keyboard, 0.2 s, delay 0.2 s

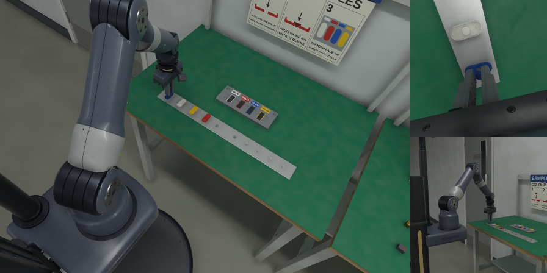R -83 806 730, 0 100 0, -57 0 -82, 11. Base. Camera 849, 6 84 54, 100 -7 0

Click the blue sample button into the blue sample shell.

> d1 f6 x2
